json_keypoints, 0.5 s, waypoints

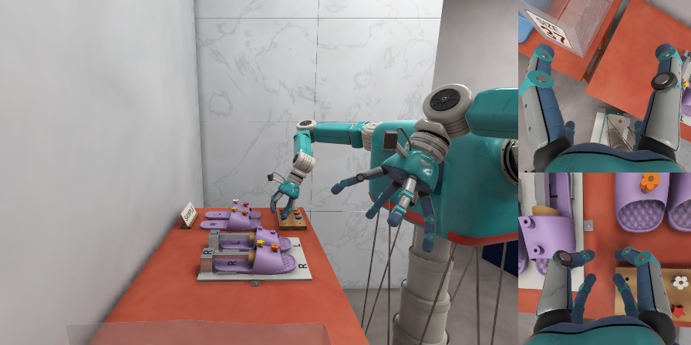R 437 -289 88, 46 0 -89, -76 -52 -40, 42, tips 0 -28 123, 28 0 123, 0 27 123, -28 0 123. L 441 300 291, 57 3 -82, 72 -51 48, 126, tips 0 83 117, 83 0 117, 0 -83 117, -83 0 117. Base. Camera 733 677 468, -22 -95 -22, -97 22 0
{"right": {"points": [381.4, -288.6, 194.7, 460.3, -272.6, 100.5, 413.6, -304.8, 76.1], "thumb": [0.0, -27.9, 123.5], "index": [27.5, 0.0, 123.4], "middle": [0.0, 27.3, 122.9], "ring": [-27.8, 0.0, 123.0]}, "left": {"points": [373.0, 296.0, 389.2, 493.7, 262.7, 325.6, 388.8, 336.6, 255.6], "thumb": [0.0, 83.4, 117.0], "index": [83.1, 0.0, 117.0], "middle": [0.0, -83.2, 116.8], "ring": [-83.0, 0.0, 117.0]}, "base": [0.0, 0.0, 0.000]}

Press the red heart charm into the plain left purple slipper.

{"right": {"points": [348.4, -416.2, 190.1, 392.7, -404.9, 74.9, 340.7, -438.0, 68.4], "thumb": [0.0, -27.5, 123.0], "index": [27.4, 0.0, 123.5], "middle": [0.0, 27.1, 122.4], "ring": [-27.0, 0.0, 122.7]}, "left": {"points": [373.2, 296.2, 389.2, 494.0, 263.0, 325.5, 389.0, 336.8, 255.6], "thumb": [0.0, 83.3, 117.1], "index": [82.6, 0.0, 116.7], "middle": [0.0, -83.2, 116.7], "ring": [-83.2, 0.0, 116.6]}}
